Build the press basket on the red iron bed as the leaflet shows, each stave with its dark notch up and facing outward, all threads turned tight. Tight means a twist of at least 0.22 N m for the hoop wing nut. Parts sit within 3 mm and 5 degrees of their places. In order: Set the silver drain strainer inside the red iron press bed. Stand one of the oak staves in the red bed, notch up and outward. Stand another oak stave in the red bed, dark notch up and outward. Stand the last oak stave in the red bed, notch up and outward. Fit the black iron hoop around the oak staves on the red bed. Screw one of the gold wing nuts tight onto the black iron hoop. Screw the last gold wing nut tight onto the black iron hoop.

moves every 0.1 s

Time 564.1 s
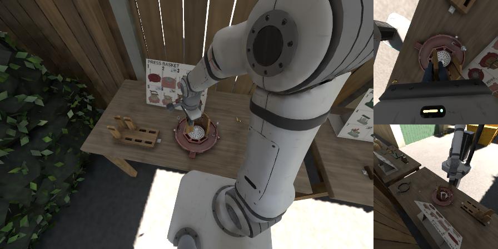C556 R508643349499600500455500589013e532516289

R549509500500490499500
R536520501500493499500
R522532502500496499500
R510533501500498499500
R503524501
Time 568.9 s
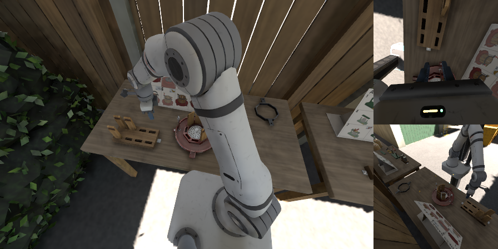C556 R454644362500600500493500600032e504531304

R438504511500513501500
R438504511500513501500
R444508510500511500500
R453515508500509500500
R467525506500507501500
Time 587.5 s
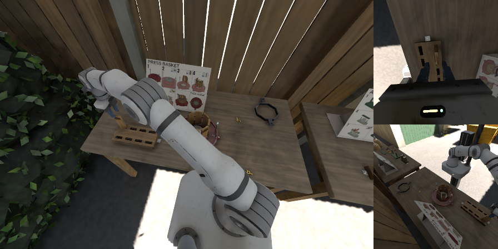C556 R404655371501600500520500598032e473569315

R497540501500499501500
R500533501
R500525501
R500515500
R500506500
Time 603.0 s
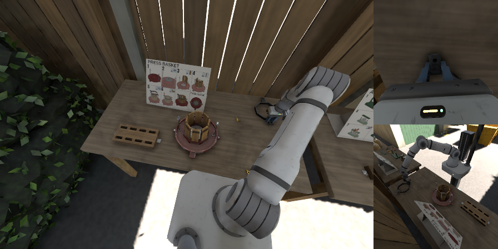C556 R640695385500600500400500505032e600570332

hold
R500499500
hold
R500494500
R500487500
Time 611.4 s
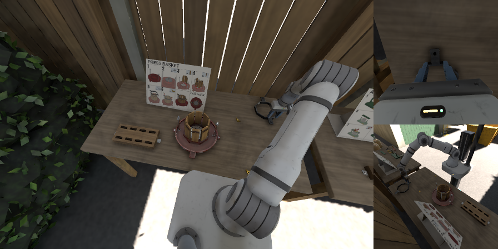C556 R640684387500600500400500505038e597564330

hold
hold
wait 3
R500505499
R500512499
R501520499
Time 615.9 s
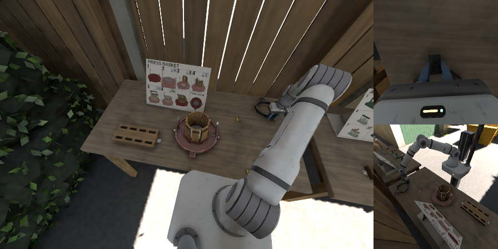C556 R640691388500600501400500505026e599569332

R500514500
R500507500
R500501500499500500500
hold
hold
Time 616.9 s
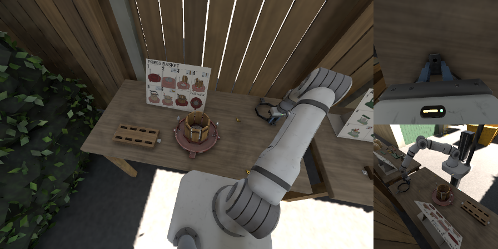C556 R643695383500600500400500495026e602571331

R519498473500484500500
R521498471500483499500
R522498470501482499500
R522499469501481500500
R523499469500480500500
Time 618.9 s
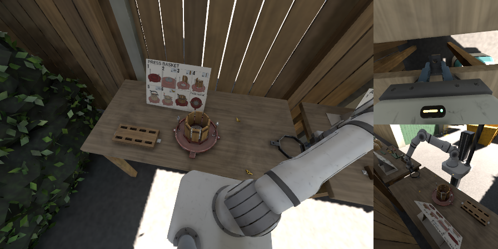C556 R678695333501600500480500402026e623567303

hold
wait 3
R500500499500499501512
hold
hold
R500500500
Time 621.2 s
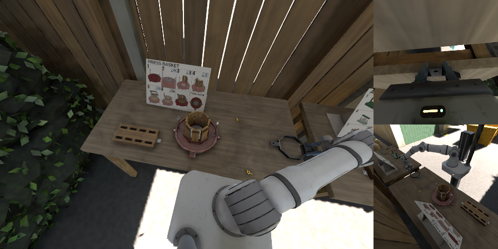C556 R677697334443581512480500402038e637601297

R500500500500500501500
R500500500
hold
hold
hold
R499500500
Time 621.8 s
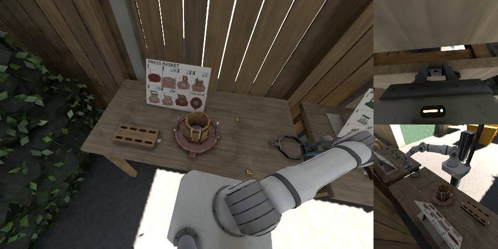C556 R677698334442581512480500402038e637602297

R497500500
R496500501
R496500501
hold
hold
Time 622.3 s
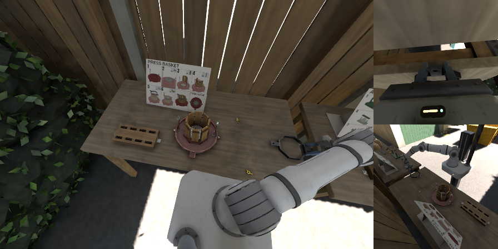C556 R676698334443581512480500402038e636600297

hold
hold
hold
hold
hold
R500499500500500500462
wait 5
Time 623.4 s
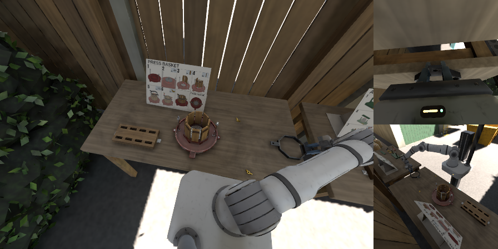C556 R676698334443581512480500402026e636600297

R499498500
R499495500
R500487500
R500478499
R500472499
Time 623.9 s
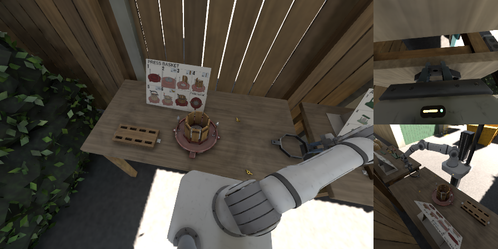C556 R676692334444582511480500402026e636595297

R499471499
R499475500
R499483500
R500491500
R500495500501500503500
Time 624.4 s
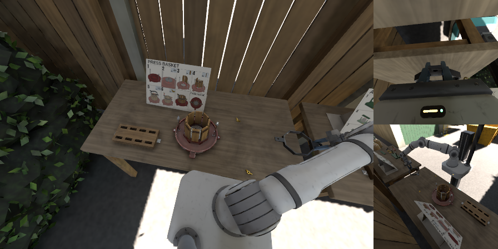C556 R676683334443582511480500402026e634588296

hold
hold
hold
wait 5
R499497499
hold
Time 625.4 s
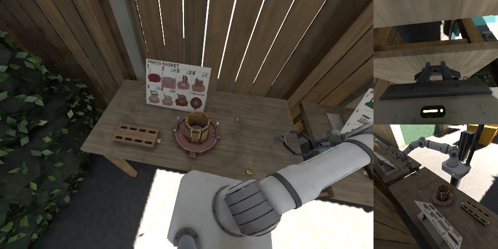C556 R676683334443581512480500402026e635588296

hold
hold
R495496500
R488492501
R479487503
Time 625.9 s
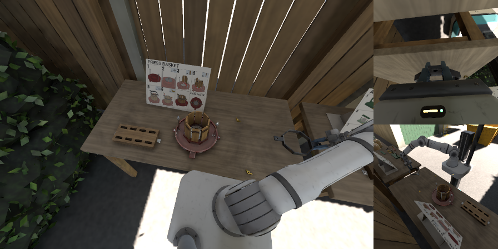C556 R672681334443581512480500402026e634585296

R471482505
R462476506500499503500
R454472507
R450470508
R449470508
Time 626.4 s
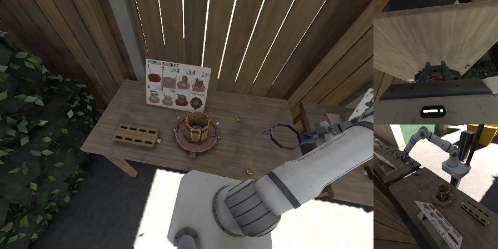C556 R650668338442581512480500402026e622562299

R450469508
R449469508501500503500
R449470508
R448472509
R446476509
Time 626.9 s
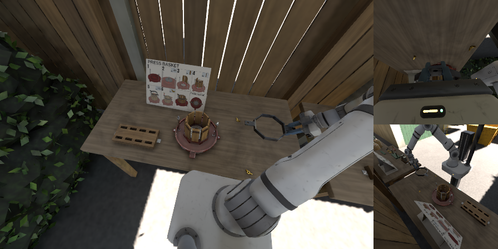C556 R622654343442581512480501402026e604541299

R445479509
R444483509501499503500
R443487510
R443492510
R443495510
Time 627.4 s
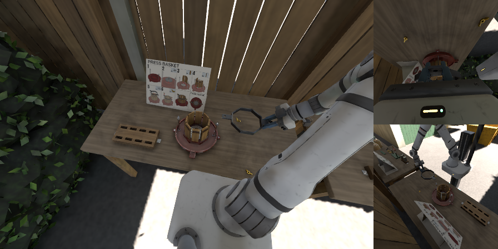C556 R592648349442580512480501402026e586529299

R442496510
R442497510
R442498510
R442498510
R442498510
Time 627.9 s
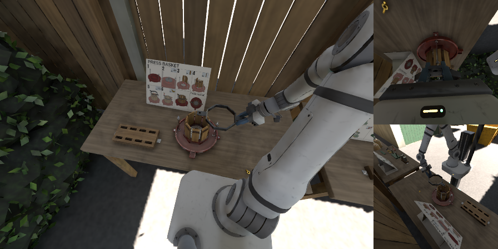C556 R561647354442581512480501402026e570523301

R443498510
R449498509
R457500507
R469507505
R480513504
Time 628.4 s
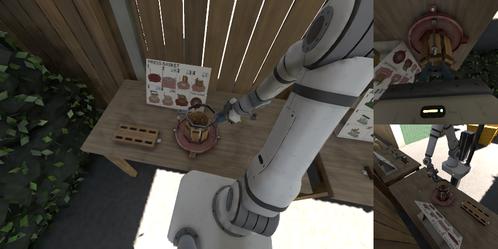C556 R538650358442581512481501402026e559522304

R490514503
R497510502
R500505500
hold
R500499500500500502500
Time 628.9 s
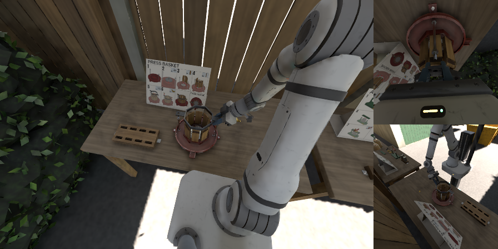C556 R536654358442580512481501402026e559525309

hold
hold
hold
hold
R499503499
R498509499
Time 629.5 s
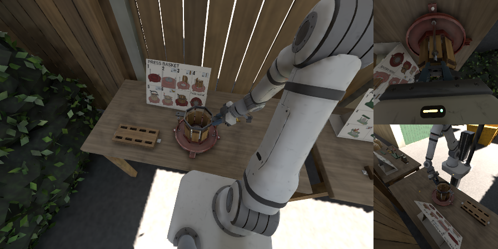C556 R536656358441580512481500402026e559525310

R498511500
R499510500
R500510499
R500510499
R500509500
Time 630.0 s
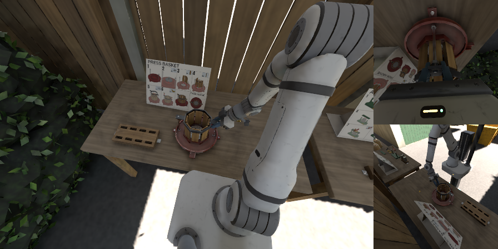C556 R536662358441580512481500402026e560529315

R500508500
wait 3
R500499500
hold
hold
R500500500501500499514
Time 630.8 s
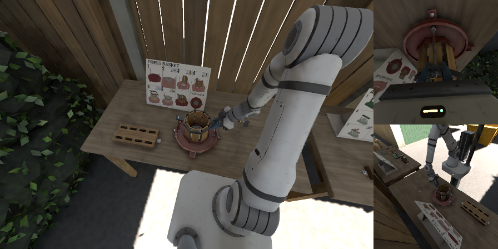C556 R536664358441580511481500402026e561531317

hold
hold
hold
R500500500
hold
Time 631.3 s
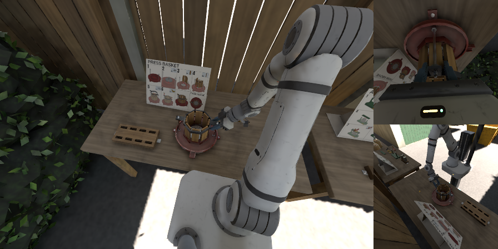C556 R536664358441580512481501402040e561531317

R504499499
R511497498
R523495496
R535493494
R541494495498501499500
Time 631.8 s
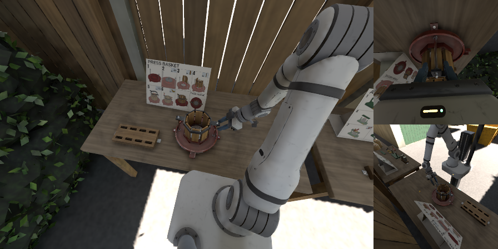C556 R547662356441580512481501402040e566530314

R540497500496504497500
R537504512492510492500
R535512525487517487500
R535518534484523483497
R537520538484527480500
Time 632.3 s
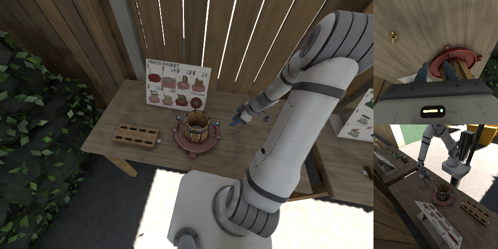C556 R568667367462592507452487413039e570533316

R538520538487528479500
R538519538490528479500
R534520535492526481500
R527523528495522484500
R519524519497515489500
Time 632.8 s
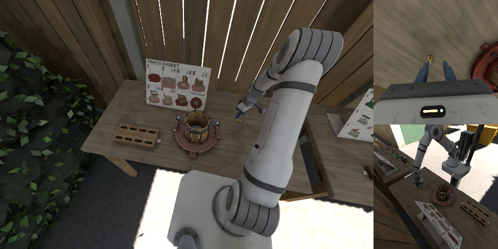C556 R586679384496600501417497445037e569544329

R509521509499507494500
R502515503
R500508500500501499500
R500502500
hold
hold
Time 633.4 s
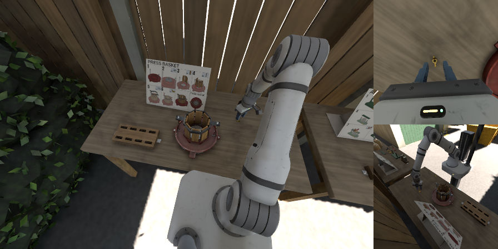C556 R587684386500600500414500449037e570550334

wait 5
R501500500
hold
hold
hold
R500504501
R500510503
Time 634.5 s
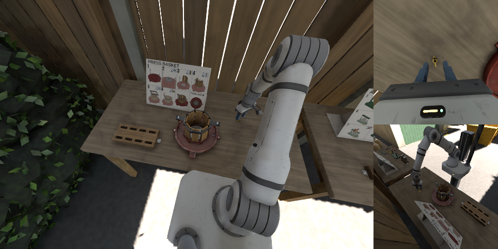C556 R587685386500600500414500449037e570550335

R500518504
R500522503
R501519502
R501512501
R500506500
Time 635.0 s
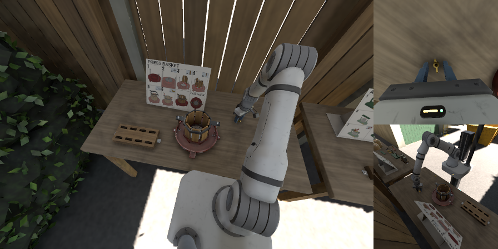C556 R588694387500600500414500449037e571557339

hold
hold
R500500499
hold
R500500500
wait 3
R500500500500500500471
hold
hold
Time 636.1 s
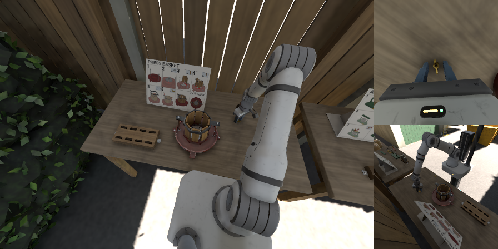C556 R587695387500600500414500449037e571558339

hold
hold
hold
hold
hold
R500496499
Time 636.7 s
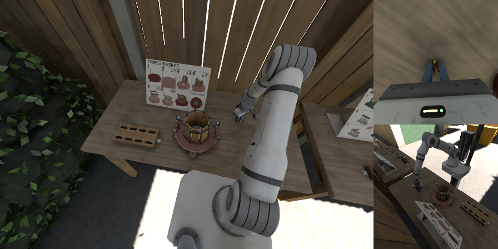C556 R587695387500600500414500449015e571558339

R500488499
R497475499500498500500
R492460498500496500500
R481452496500493500500
R467451492500488500500
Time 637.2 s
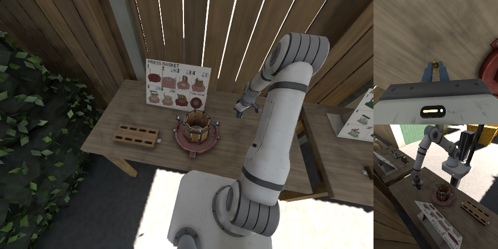C556 R583679387500600500417500444015e567546332

R455456490500482500500
R447464488499479500500
R443470487499478500500
R441472487500477501500
R441472487500476501500
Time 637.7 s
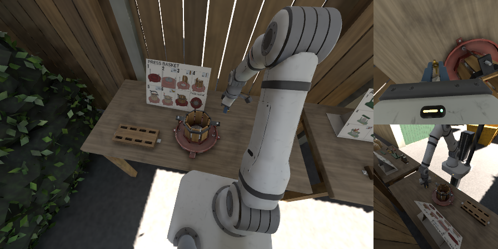C556 R556660381501600500444501417015e550531319

R441472487499476501500
R441472487499477500500
R441472487500477500500
R441472487500477501500
R441472487500477501500
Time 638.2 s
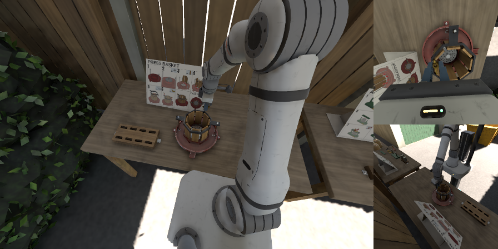C556 R524644374501600500485501401015e536522306

R441472488499477501500
R442472487499477501500
R447478488500479501500
R456488490500482500500
R468504494500487500500
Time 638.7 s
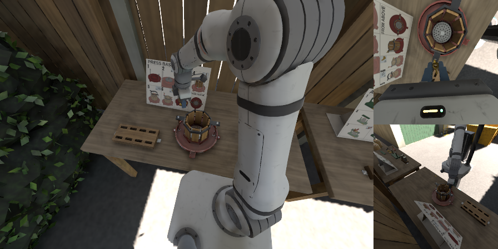C556 R495632368501600500525500403015e526520298

R480522497500492501500
R490529499
R496524500500499500500
R499514500
R500506500
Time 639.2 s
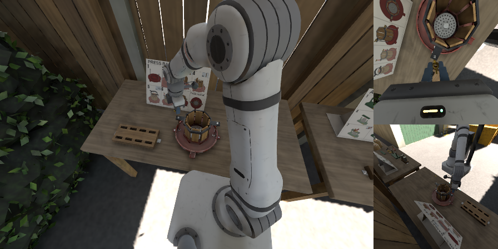C556 R490643367500600500532500405015e521524303

hold
hold
hold
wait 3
R501506501
R501512502
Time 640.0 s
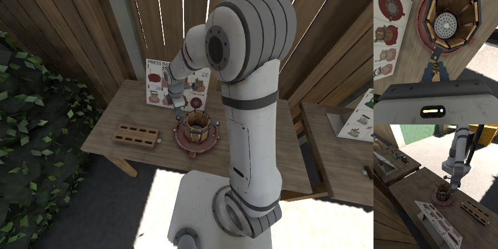C556 R490645367500600500532500405015e521524304

R501517502
R501518501
R500516500
R500513500
R501509500
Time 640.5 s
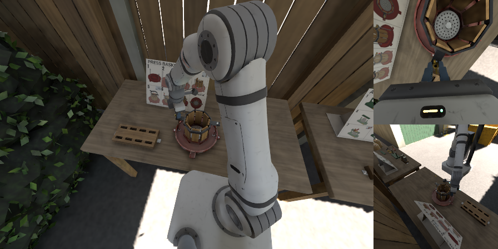C556 R490654368500600500532500405015e519528309

R502505500
R501503500
R499502499
R499503499
R500502500
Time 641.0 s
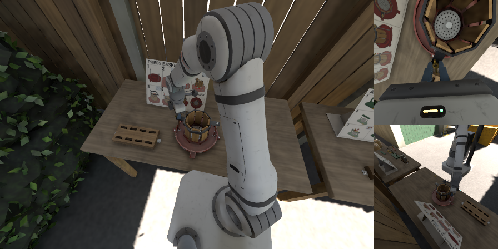C556 R490655368500600500532500405015e519528310

hold
hold
R500500500
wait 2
R500501500
R500502500
R500503500
R500503499500501500500
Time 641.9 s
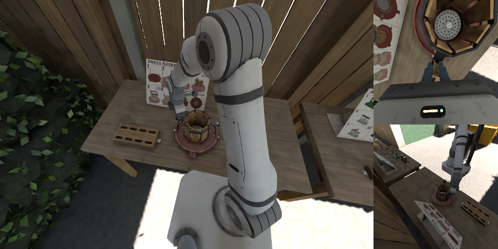C556 R490656368500600500532500405015e518529311

R500502500500508500500
R500502500500516500500
R500502500500528500500
R500502500500538500500
R500501500499543501500
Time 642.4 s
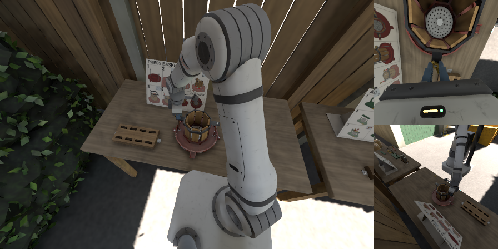C556 R490656368500600500494500400014e518529311

R500501500500545501500
R500501500500541500500
R500501500500534500500
R500501500500520500500
R500501500500508500500
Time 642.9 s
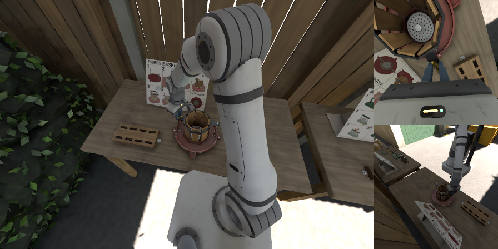C556 R490656368500600500435500424014e518529311

hold
hold
R500501500500500500522
hold
hold
hold
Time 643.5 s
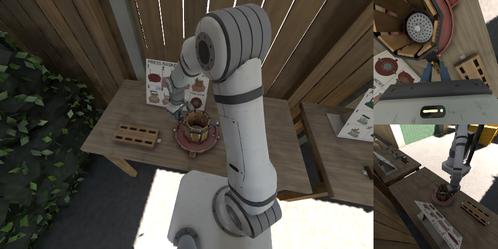C556 R490657368500600500434500425024e518529311

R500500500
hold
R500499500
R500496500
R500493499
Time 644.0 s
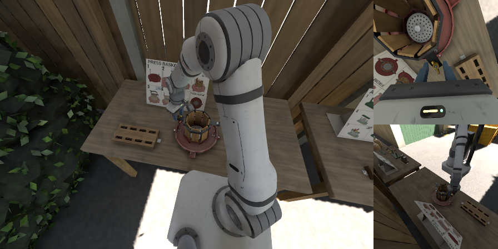C556 R490656368500600500434500425036e518529311

R498493497
R497496493500499500500
R503498488500494500500
R510499484500488500500
R506500482500485500500
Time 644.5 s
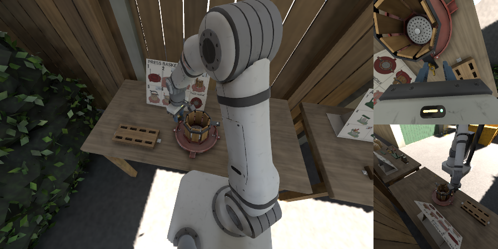C556 R491654363500600500441500419036e520526307

R496501482500485500500
R487500489499485500500
R483500497499485500500
R483500506500485500500
R484500510500485500500
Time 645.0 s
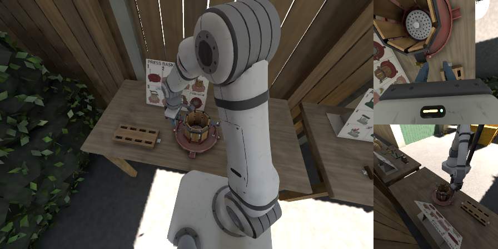C556 R486654359500600500466500406036e517526305

R492500515500485500500
R504501517500485500500
R515500514500485500500
R521500508501485500500
R525500500501485500500
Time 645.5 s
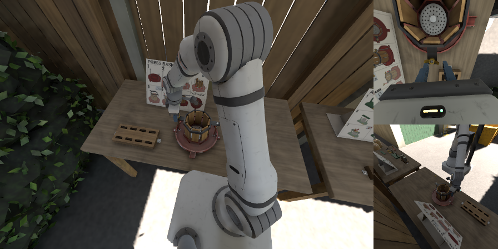C556 R489654366500600500494500400036e518528309

R525500495500485500500
R518500488500486500500
R508500483500486500500
R497500483500485499500
R488500487500485499500
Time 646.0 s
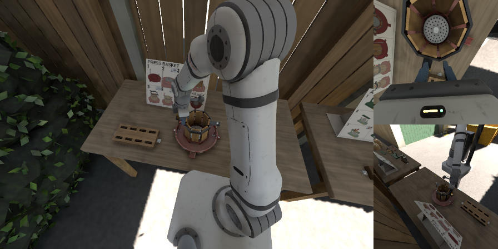C556 R495655360500600500522500402037e521525305

R482500493500485500500
R481500498499485500500
R486500508500485500500
R493500517500485500500
R503500519500485500500
